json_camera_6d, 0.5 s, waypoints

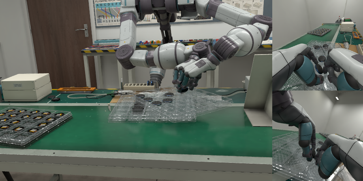R 227 -4 1355, -12 98 -15, -85 -18 -50, 0, tips 30 54 100, 26 60 154, 8 54 93. L 233 -12 1312, -21 77 60, 86 -15 49, 30, tips 22 -23 153, 22 -93 155, 9 -54 93. Base. Camera 441, -6 -96 -27
{"right": {"position": [0.227, -0.004, 1.355], "rotation": [0.513, -0.065, -0.856, -0.850, -0.178, -0.496], "gripper": 0.000, "thumb": [0.030, 0.054, 0.100], "index": [0.026, 0.060, 0.154], "middle": [0.008, 0.054, 0.093]}, "left": {"position": [0.233, -0.012, 1.312], "rotation": [-0.466, -0.623, 0.629, 0.859, -0.146, 0.491], "gripper": 0.030, "thumb": [0.022, -0.023, 0.153], "index": [0.022, -0.093, 0.155], "middle": [0.009, -0.054, 0.093]}, "base": [0.000, 0.000, 0.000]}

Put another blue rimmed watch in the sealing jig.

{"right": {"position": [0.227, -0.004, 1.355], "rotation": [0.513, -0.065, -0.856, -0.850, -0.178, -0.496], "gripper": 0.000, "thumb": [0.030, 0.054, 0.100], "index": [0.026, 0.060, 0.154], "middle": [0.008, 0.054, 0.093]}, "left": {"position": [0.232, -0.012, 1.313], "rotation": [-0.465, -0.623, 0.629, 0.858, -0.144, 0.492], "gripper": 0.023, "thumb": [0.021, -0.029, 0.153], "index": [0.022, -0.091, 0.155], "middle": [0.009, -0.054, 0.093]}, "base": [0.000, 0.000, 0.000]}
